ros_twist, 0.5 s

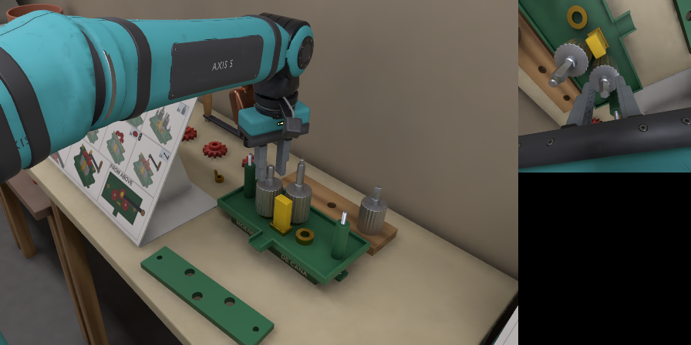R 511 179 141, 0 0 -100, -99 14 0, 30. Base. Camera 88 -318 591, 51 64 -57, 80 -60 4

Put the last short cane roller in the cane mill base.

twist: {linear: {x: 0.055, y: -0.045, z: 0.111}, angular: {x: 0.00, y: 0.00, z: 0.10}}
gripper: {position: 0.036}
cmd_vel: {linear: {x: 0.000, y: 0.000}, angular: {z: 0.000}}
